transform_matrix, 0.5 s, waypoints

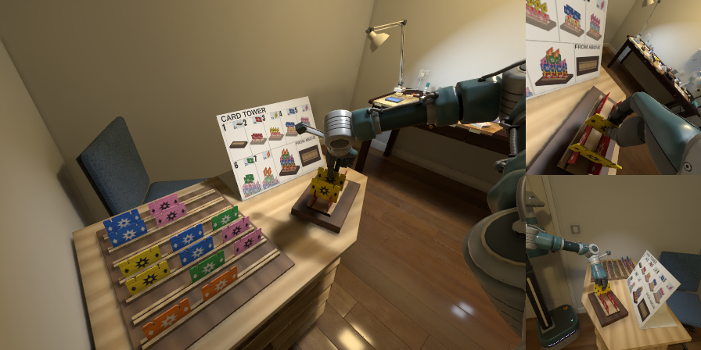R 266 -629 132, 0 -3 -100, -17 -99 3, 0, tips 15 40 124, 23 52 125, 6 52 125, -10 43 56, -22 41 51. Base. Camera 253 30 544, 29 -78 -56, -93 -36 2
matrix: 0.986 -0.168 0.001 0.266 -0.168 -0.985 -0.033 -0.629 0.007 0.032 -0.999 0.132; gripper: 0.000; thumb: 0.015 0.040 0.124; index: 0.023 0.052 0.125; middle: 0.006 0.052 0.125; ring: -0.010 0.043 0.056; little: -0.022 0.041 0.051
base: 0.000 0.000 0.000

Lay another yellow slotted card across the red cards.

matrix: 0.986 -0.168 0.002 0.266 -0.168 -0.985 -0.033 -0.630 0.007 0.033 -0.999 0.120; thumb: 0.017 0.052 0.120; index: 0.022 0.046 0.123; middle: 0.006 0.046 0.122; ring: -0.010 0.042 0.056
